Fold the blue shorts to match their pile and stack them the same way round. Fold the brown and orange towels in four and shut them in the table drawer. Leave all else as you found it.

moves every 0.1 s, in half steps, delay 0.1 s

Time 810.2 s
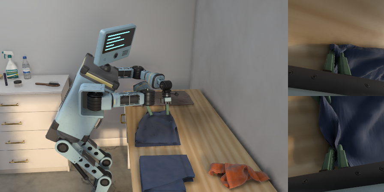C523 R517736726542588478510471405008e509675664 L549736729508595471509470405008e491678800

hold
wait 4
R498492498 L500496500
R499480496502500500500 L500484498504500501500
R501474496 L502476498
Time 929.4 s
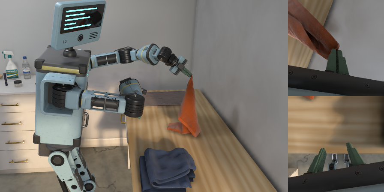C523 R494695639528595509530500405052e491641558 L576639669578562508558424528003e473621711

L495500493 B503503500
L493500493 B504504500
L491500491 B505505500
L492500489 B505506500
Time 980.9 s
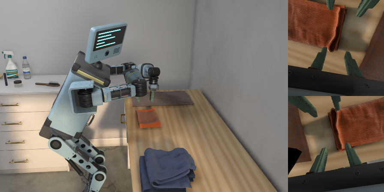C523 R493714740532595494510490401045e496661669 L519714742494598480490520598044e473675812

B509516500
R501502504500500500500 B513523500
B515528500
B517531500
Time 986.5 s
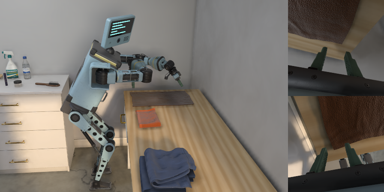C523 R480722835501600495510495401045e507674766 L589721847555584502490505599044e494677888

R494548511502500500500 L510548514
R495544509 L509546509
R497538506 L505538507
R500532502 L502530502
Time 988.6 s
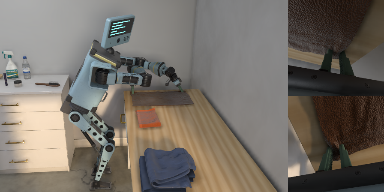C523 R479737835500600495510495401013e506681765 L591735847555583501490505599012e494683884

R501506492494500499495 L501506492496500501495
R501506492494500499495 L501506492496500499495
R501506494
hold
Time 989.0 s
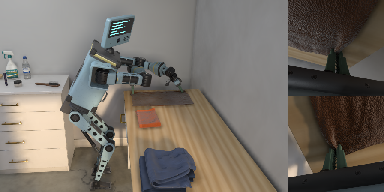C523 R479737833501600492510492401006e506681766 L592735845556583499490508599005e494684884

hold
R501506496500500500490 L498506498500500502490
hold
L500506498
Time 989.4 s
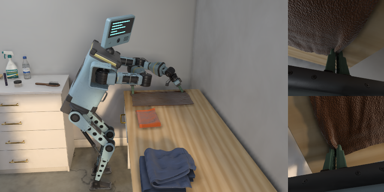C523 R479737833501600492510492401005e506681766 L592735845556583499489509599004e494684884

hold
hold
R502506498498500502500
hold
hold
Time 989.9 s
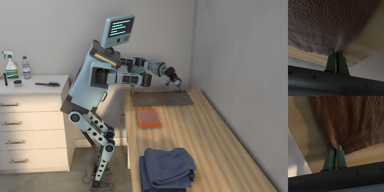C523 R479737833501600491510491401005e506681766 L592735845556583499489509599004e494684884

R501492494e505488495 L501494494
R502478490 L502480488
R502468488502500500500 L502470486
R500464490 L500466488502500500500e505474495
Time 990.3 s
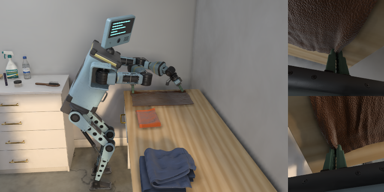C523 R479733831501600492510492401005e507678764 L592732843555583499490509599004e495682883

R500460486506500501500 L500462486506500501500
R503458480508500501500 L503458480510500502500
R504456476510500502500 L504458476510500502500
R501458478510500502500 L504458476510500500500
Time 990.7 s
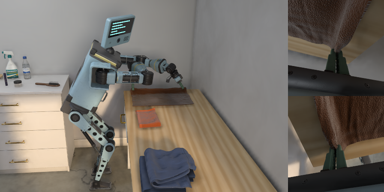C523 R480724828500600497510497401005e510675758 L592723839554584503490503599004e497676878

R500476486 L502474488
R501494496502500500500 L498494498504500501500
R500500502
hold
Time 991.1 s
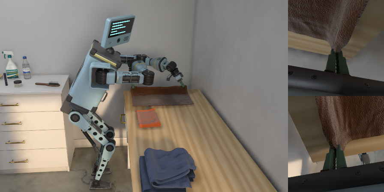C523 R480721826500600500510500401005e511674755 L592720838554584506489500599004e498674876

hold
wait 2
B500499500
B500495500
B500489500
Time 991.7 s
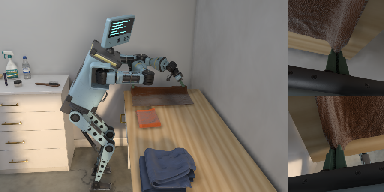C523 R480721826500600500510500401005e511674755 L592720837554584506490500599004e498674875

B500483500
B500477500
B500473500
B500470500
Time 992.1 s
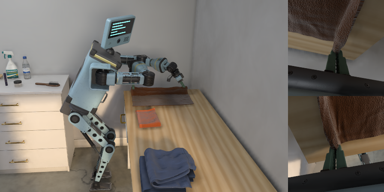C523 R480721818500600500510500401005e512674746 L593720829554584506490500599004e499674866

B500467500
B500465499
B500464499
B500464500
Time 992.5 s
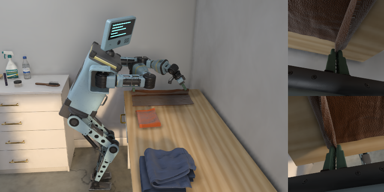C523 R482721803500600500510500400005e513674731 L595720815554584506490500599004e501674851

B500465500
B500467500
B500470500
B500474500
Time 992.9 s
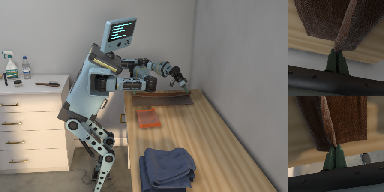C523 R484721788500600500510500400005e515674716 L597720800554584506490499599004e502674837

B500479500
B500484500
B500488500
hold
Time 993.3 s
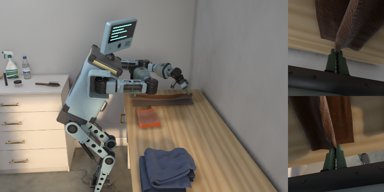C523 R485721779500600500510500400005e516674709 L597720791554584506490499599004e503674829

hold
hold
hold
hold
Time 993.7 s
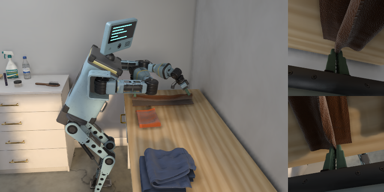C523 R485721779500600500510500400005e516674709 L598720791554584506490500599004e503674829

R500502498502500500500 L500502498502500500500
R503508496512500502500 L503508496510500500500
R503516492522500501500 L503516494518500501500
R504520488526500502500 L505518491522500499500
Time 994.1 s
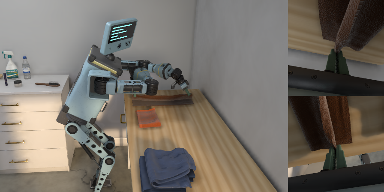C523 R485723778499600508510508401005e516676703 L598722790554583511490493599004e504674825

R504522488528498504500 L505518491522500499500
R504522490528498504500 L503518492522500499500
R504522488528500502500 L503520492522500501500
R504526488530500503500 L504524490522500501500
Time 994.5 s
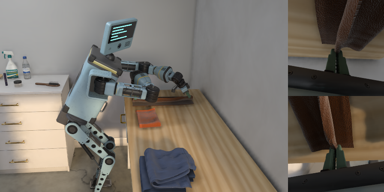C523 R486727776497597525510526404005e516685689 L599725788554581523490479597004e504675815

R502530488532500503500 L502528488524500502500
R502530488534500503500 L500532486524500502500
R500528488532500503500 L500528486522500501500
R499518492520500503500 L501516492
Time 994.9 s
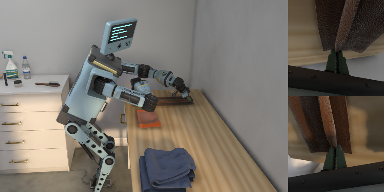C523 R487733773495588547509548413004e511696672 L599732786553577536490463592004e502679799

L500504498504500501500
hold
hold
hold
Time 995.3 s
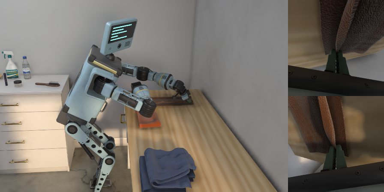C523 R487734773494585552508553415004e510697670 L599733785553575539491459591004e501679796

R500500498500500500518 L500500500500500500518
R500498500
L500498500
hold
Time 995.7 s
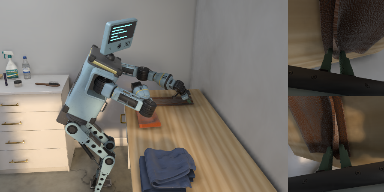C523 R487734773495585552508553415022e510697670 L599733785553575539491459591022e502679796

hold
hold
hold
R502498486496500499500 L500496488494500499500
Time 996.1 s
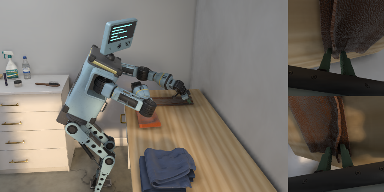C523 R487734773494585552508553415022e510697670 L599733785553575539491459591022e502679796

R502494474492500499503 L500492474488500498503
R503490468490500498500e504476485 L499490469484500500500
R503488470490500498504e508472489 L498490471482500499505
R503478480484500498500 L495480479480500497500
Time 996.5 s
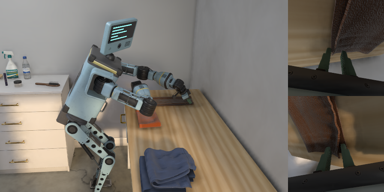C523 R487732767495588547509547412029e511692667 L599731779553579531490470595030e502677798

R502466490478500499506 L490470488476500498505
R501460496476500498500 L489460494474500498500
R501460496476500498505 L489462494472500498505
R501460494474500498500 L489460492472500498500
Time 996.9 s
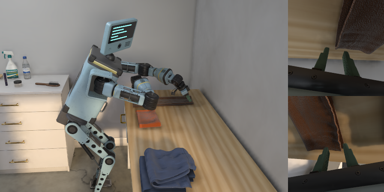C523 R487724765497595531510531405040e515683676 L597723777555582515490488599040e504674814

R501464494476500498500 L489464494476500498500
R500478498486500498500 L492478497486500498500
L498494498494500499500
R500500498 L500500498
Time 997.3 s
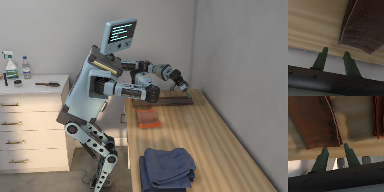C523 R487719764498598520510520403040e517677682 L595718776556582506490500599040e504673821

hold
hold
L499500506 B500500499
L496500514 B501499497
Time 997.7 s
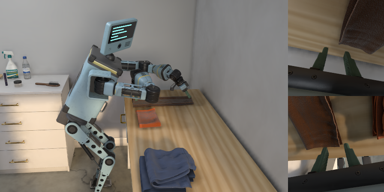C523 R487719764498598520510520403040e517677682 L595718776556583505490500599040e504673821

L493502521500498500500 B502497494
L491502529500496500500 B503496492
L489502535502496500500 B503495490
L487500545502494500500 B504494488
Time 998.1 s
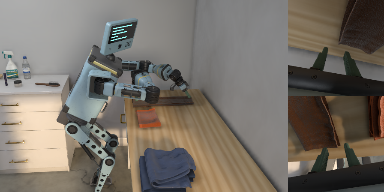C523 R489719761499598520508520402040e517677678 L595718776556582506490500599040e506673824

L484500550500494500500 B504493485
L481500554500494500500 B505493483
R500500500 L478500561500492500500 B506492482
L479500568500492500500 B506491481
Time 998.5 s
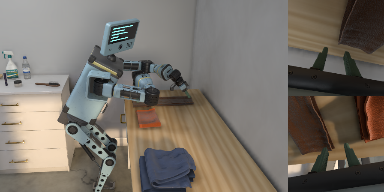C523 R492719754500598520503520402040e516677670 L595718776557582506490500599040e510674829

L479500572500492502500 B506490480
L474500573500492502500 B506489478
L473500579500490500500 B507489477
L473500581500490500500 B507489477
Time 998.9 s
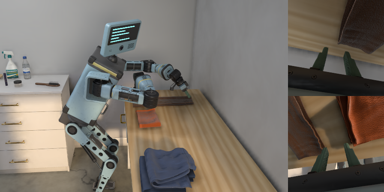C523 R495719743501598520496520402040e513677659 L595718777556582506490500599040e514674832

L473500581500490500500e471492566 B507489477
L471502581500490500500 B507489476
L473500579500490500500 B507489476
L473502581500490502500 B507489476
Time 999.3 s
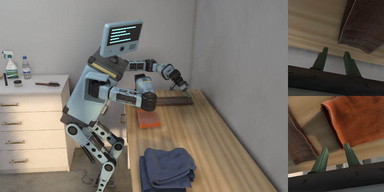C523 R498719734502598520490520403040e510677647 L595718777557582506489500599040e518674835

L474500577500492502500 B507489478
L474500575500492500500 B507489478
L477500571502492500500 B507490479
L478500565502492500500 B506491480
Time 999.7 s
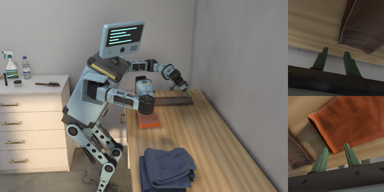C523 R500719724504598520483520404040e506677637 L595718776556582506490500599040e519674836

L480500562500492500500 B505492482
L481500558500492500500 B505492484
L484500550500494500500e474490534 B504493486
L487500543500496500500 B504494487
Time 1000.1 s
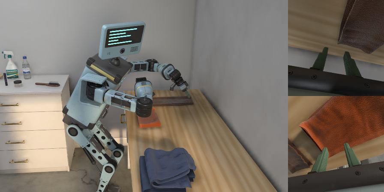C523 R501719716505598520478520405040e503677629 L595718776556582506490500599040e520673837

L489498535500496500500 B503495489
L489500529 B503496492
L493500521500498502500 B502497494
L496500514
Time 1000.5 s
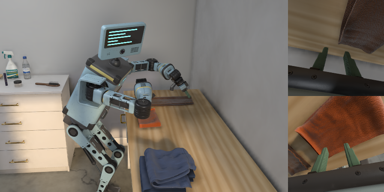C523 R502719712505598520476520405040e501677625 L595718776556583506490500599040e520672837

L499500504500498500500
hold
hold
hold
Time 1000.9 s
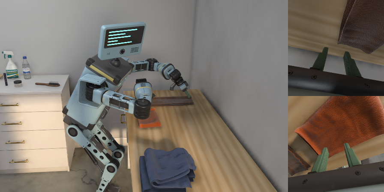C523 R502719712505598520476520405040e501677625 L595718777556583506489500599040e520672837

R500500498 L500500500500502500500
R502496486498498500500 L503502507503514505500
R504492474496498499503 L506504513507526509500
R505490468496498499500 L508502515506530511500
R503490466496498499500 L506502515506530511500
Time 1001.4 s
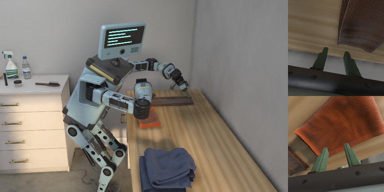C523 R502718708505598518477519405043e499675621 L595719778553585502502497600040e519671838

R505490466496496499500 L506504513506532511500
R505490466496496497503 L508504513508532511500
R505490468496498499500 L508504515508532511500
R503490468496498499500 L506502515506532513500
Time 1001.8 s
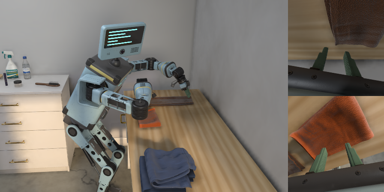C523 R503716701506599516479517404046e496673616 L597719781545589495526492596040e518671839

R505490466496496499500 L506504515506532513500
R505490466494496499503 L506504515508532511503
R505490468 L508504515508532511500
R505490468496498499500 L508504513508530511500
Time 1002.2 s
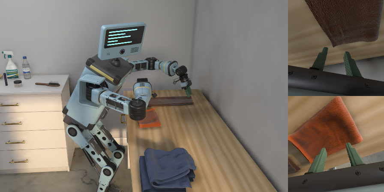C523 R504714694507599512482513403049e493671610 L598720785535593490549491587043e519670838

R505490466496498497500 L506504513508530511500
R503490466496496497503 L506504515506532511500
R503490468496496499500 L508504515506532511500
R505490468494498499500 L508504515508532511500
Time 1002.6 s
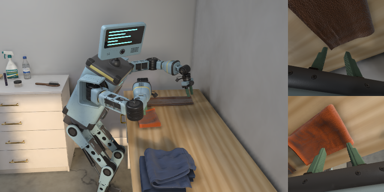C523 R505712687508599510484511402052e489670605 L600721788524596488568492573043e522670835

R505490468494498499500 L508504515508532511500e515490480
R505490468496496499503 L506504513506532511500
R505490466496498499500 L506502515506530511500
R505490466496498499500 L506504515508530511500
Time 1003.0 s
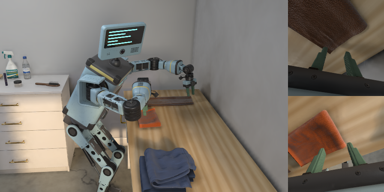C523 R506710680508599507486508401055e485668601 L601722791513599489584495554043e525669830

R503490468496496499500 L508504515508532511500
R503492468496496499504 L508504513508532511500
R505490466496498499500e479486480 L508504513508532511500
R505490466496498497500 L506504515506532511500
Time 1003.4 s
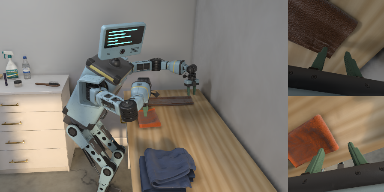C523 R507708673509600504489505401059e481666597 L603723794502600493595500532043e530669823

R505490468496498497500 L506504515506530511500
R505492470496498499500 L506502513507528509500
R503494480 L505502507505518507500
hold
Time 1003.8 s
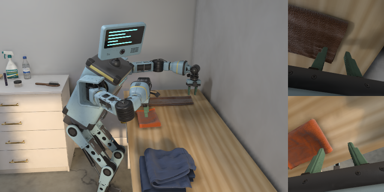C523 R508706666510599502490503401059e477665594 L604723797494600498599506511043e533668816

L500500502
hold
hold
hold
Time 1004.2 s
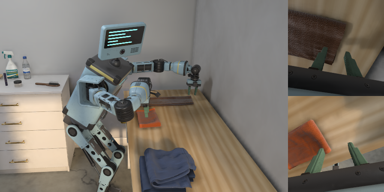C523 R508706666510599502490503401059e477665594 L604723797493600499599507511043e533668816

L500518500
L498534502
L497542504500502500500
L497540504
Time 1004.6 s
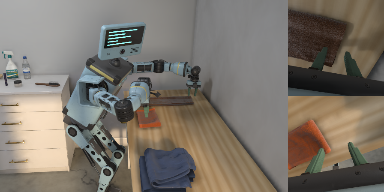C523 R508706666510599502490503401059e477665594 L604729798493600499599507510043e533671817

L498534502
L500528500
L500522500
L500522500
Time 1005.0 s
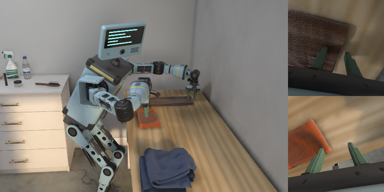C523 R508706666510599502490503401059e477665594 L604735798493600499599507510043e533674816

L500514500
hold
hold
L496506499502500502493
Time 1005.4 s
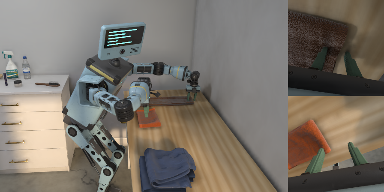C523 R508706666510599502490503401059e477665594 L604737798493600499599507510043e533674816

L492504499501500504485
L492504499
L492506501499498504490
L490506500499498506490
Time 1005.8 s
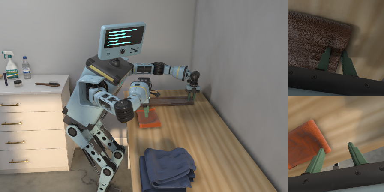C523 R508706666510599502490503401059e477665594 L602736797491600500599509510022e533674816

L490506498499500506490
L490504500498500510500
L490506500498500512494
L494506499499500508494
